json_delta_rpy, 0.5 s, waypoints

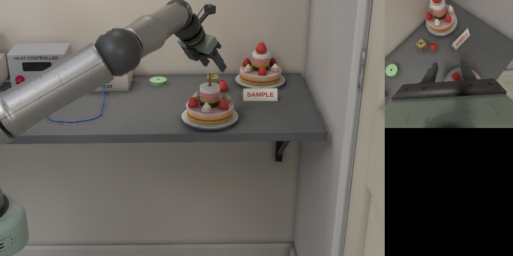R 808 4 137, 62 2 -78, 3 -100 0, 55. Camera -398 -1152 733, 63 65 -43, 72 -70 -1

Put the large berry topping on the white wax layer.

{"arm": {"position": {"x": 96.5, "y": 63.0, "z": -62.6}, "rotation": {"roll": 0.1, "pitch": -14.7, "yaw": 14.8}, "grip": 0.45}}
